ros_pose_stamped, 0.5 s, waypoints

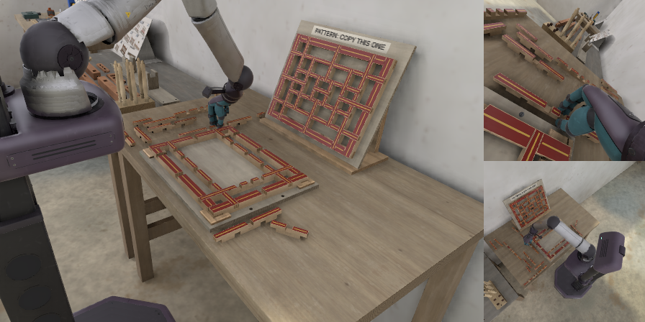R 558 238 836, 0 3 -100, 2 100 3, 9, tips 16 32 126, 24 56 126, 7 57 125, -10 40 63, -21 39 56. Base. Camera -53 -769 1377, 50 70 -50, 82 -57 3
pose: {position: {x: 0.5576, y: 0.2375, z: 0.8361}, orientation: {x: 0.011, y: 1.000, z: 0.015, w: 0.002}}
gripper: {position: 0.0093}
thumb: {thumb_x: 0.0158, thumb_y: 0.0320, thumb_z: 0.1256}
index: {index_x: 0.0239, index_y: 0.0558, index_z: 0.1259}
middle: {middle_x: 0.0065, middle_y: 0.0568, middle_z: 0.1251}
ring: {ring_x: -0.0097, ring_y: 0.0404, ring_z: 0.0628}
little: {little_x: -0.0208, little_y: 0.0394, little_z: 0.0564}
base: {forward: 0.0000, left: 0.0000, turn_left: 0.000}

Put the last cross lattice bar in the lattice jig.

pose: {position: {x: 0.5061, y: 0.1933, z: 0.8868}, orientation: {x: 0.008, y: 0.998, z: 0.058, w: 0.000}}
gripper: {position: 0.0000}
thumb: {thumb_x: 0.0160, thumb_y: 0.0512, thumb_z: 0.1198}
index: {index_x: 0.0222, index_y: 0.0479, index_z: 0.1230}
middle: {middle_x: 0.0061, middle_y: 0.0512, middle_z: 0.1226}
ring: {ring_x: -0.0095, ring_y: 0.0413, ring_z: 0.0569}
little: {little_x: -0.0210, little_y: 0.0405, little_z: 0.0522}
base: {forward: 0.0000, left: 0.0001, turn_left: 0.000}
